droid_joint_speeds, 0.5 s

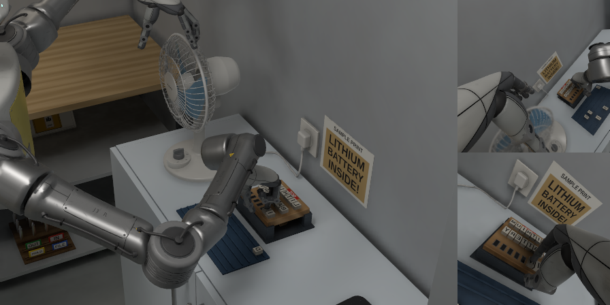R joints 59 37 -52 94 -138 73 -134, 661 -36 882, 2 1 -100, 96 28 2, 14, tips 15 29 134, 16 72 135, 7 47 76, -11 44 71. L joints 102 68 -52 119 -90 101 -107, 463 144 1248, 0 0 -100, -100 0 0, 104, tips 9 10 133, 25 -112 135, 6 -113 135, -11 -113 131. Torso joints 700. Base. Camera 355 -1420 1990, 13 82 -56, 99 -16 1

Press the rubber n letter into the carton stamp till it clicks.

[0.02, 0.06, 0.02, 0.15, 0.03, 0.09, 0.07, 0.86, 0.000, 0.000, 0.000, 0.000, 0.000, 0.000, 0.000, -0.001, 0.006, 0.000, 0.000, 0.000, 0.01, 0.00, 0.00, 0.01, 0.01, 0.00, 0.01, 0.00, 0.000, 0.000, 0.000, 0.000, 0.000, 0.000, 0.000, 0.000, 0.000, 0.000, 0.000, 0.000, 0.000, 0.000, 0.000, 0.000]
